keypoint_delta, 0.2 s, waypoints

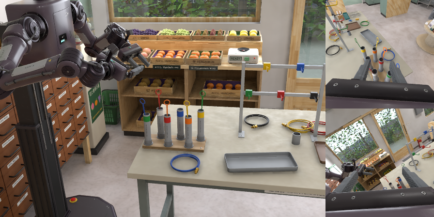R -145 393 1293, 46 7 88, 79 42 -45, 110. L -117 536 1664, 63 56 -53, -68 7 -73, 48. Base. Camera 1723, -2 42 91, 100 4 0

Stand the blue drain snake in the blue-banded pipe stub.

R499500499501500500501500500 L490522448512521530491519524 B500500500
